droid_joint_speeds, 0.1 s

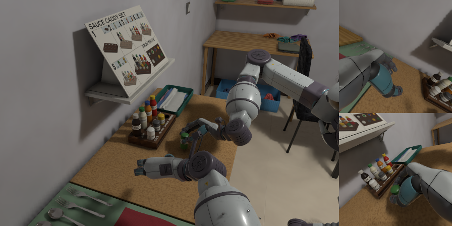R joints 141 37 -112 132 -149 100 3, 740 -75 71, 76 34 -55, 41 -91 0, 29, tips 22 34 153, 29 82 154, 6 84 155. L joints 119 68 -75 128 43 -60 125, 770 197 145, 46 -65 -61, -81 -58 1, 56, tips 22 -20 153, 30 -96 154, 6 -96 155. Torso joints 260. Base. Camera 487 792 768, 30 -79 -53, -94 -35 0

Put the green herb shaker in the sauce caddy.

[0.19, 0.24, -0.07, -0.01, 0.05, -0.35, -0.21, 0.88, 0.000, 0.000, 0.000, 0.000, 0.000, 0.000, -0.001, -0.011, 0.000, -0.01, 0.01, 0.00, 0.00, -0.01, 0.01, 0.00, 0.53, 0.000, 0.000, 0.000, 0.000, 0.000, 0.000, 0.000, 0.000, 0.000, 0.005, 0.000, 0.000, 0.00]
